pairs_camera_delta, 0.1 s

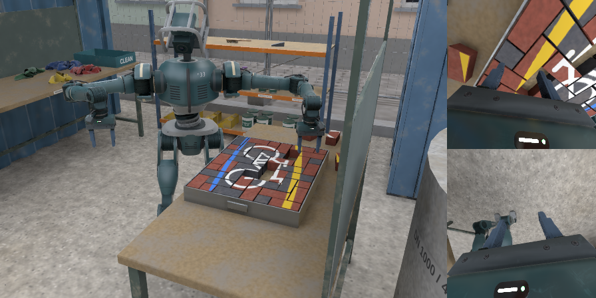R -496 -23 1607, 0 91 42, -100 4 -8, 68. L 366 3 1672, 0 91 41, -100 1 -2, 68. Base. Camera 811, 0 -91 -41

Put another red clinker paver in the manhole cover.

R: position x=+0 y=+0 z=+0 | L: position x=+23 y=-8 z=+7 rotation rx=-0.1 ry=-20.5 rz=-9.3 | base forward=+0 left=+0 turn_left=+0.0
